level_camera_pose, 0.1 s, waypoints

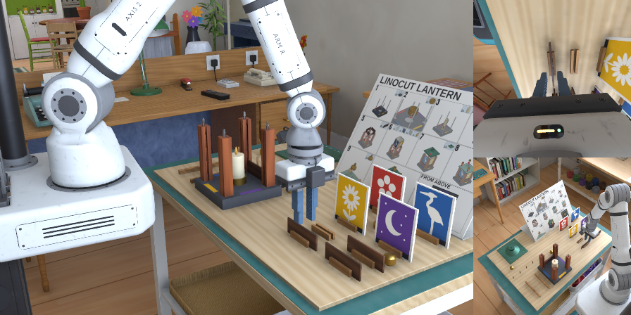R 122 476 994, 0 100 0, 87 0 48, 20. Base. Camera 1368, -1 33 94, 100 3 0
R531619498500600500587500548020 B500500500

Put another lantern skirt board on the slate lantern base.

R531626498
